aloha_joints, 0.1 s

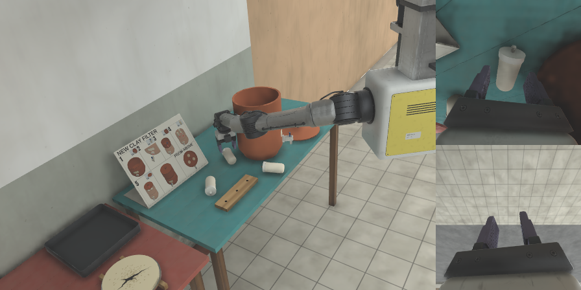R joints 126 69 -117 105 104 -94 -27, 464 -417 394, 0 1 -100, 87 -49 0, 42. L joints 55 60 -66 44 83 -72 -3, 509 677 74, 3 1 -100, 26 -96 0, 64. Torso joints 334. Base. Camera -1151 639 1086, 86 4 -51, -3 -99 -14
[0.966, 1.054, -1.156, 0.773, 1.454, -1.252, -0.057, 0.68, 2.205, 1.205, -2.037, 1.838, 1.819, -1.633, -0.468, 0.45, 0.334, 0.000, 0.000, 0.000]

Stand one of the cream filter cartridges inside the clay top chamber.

[0.936, 0.984, -1.142, 0.654, 1.467, -1.208, -0.132, 0.68, 2.205, 1.205, -2.037, 1.838, 1.820, -1.633, -0.468, 0.45, 0.334, 0.000, 0.000, 0.000]
